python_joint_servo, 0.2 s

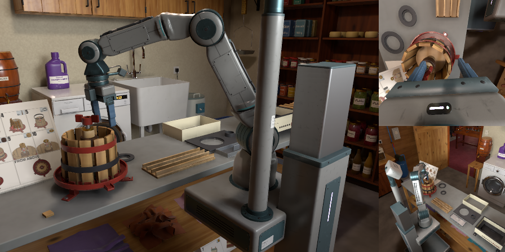R joints -65 22 -20 87 2 76 128, 395 375 997, 2 -10 -99, -99 -13 -1, 81. Torso joints 402. Base. Camera -539 772 1265, 74 -61 -28, -63 -78 1
arm.servo_j([-1.129, 0.387, -0.341, 1.518, 0.043, 1.318, 2.240])
arm.gripper.move(0.081)
torso.move(0.402)
base.move(0.000, 0.000, 0.000)

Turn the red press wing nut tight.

arm.servo_j([-1.127, 0.361, -0.287, 1.547, 0.074, 1.264, 2.108])
arm.gripper.move(0.080)
